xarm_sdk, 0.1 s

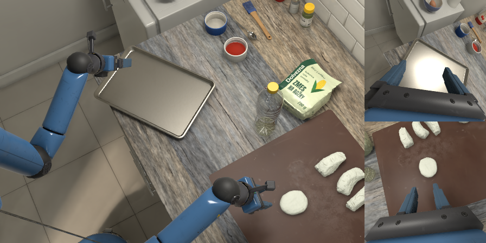R 689 -137 113, 55 -10 -83, -18 -98 0, 40. L 498 511 175, 52 36 -77, 72 -67 18, 94. Camera 338 -456 1487, 17 43 -88, 88 -47 -7
right.set_servo_cartesian([688.5, -136.9, 112.6, -179.7, -33.7, -10.5])
right.set_gripper_position(362)
left.set_servo_cartesian([498.2, 510.7, 174.7, 166.8, -37.4, 55.5])
left.set_gripper_position(850)

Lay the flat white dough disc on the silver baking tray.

right.set_servo_cartesian([705.9, -148.6, 98.3, -179.8, -40.8, -10.4])
left.set_servo_cartesian([493.0, 542.5, 179.3, 162.1, -43.7, 62.5])
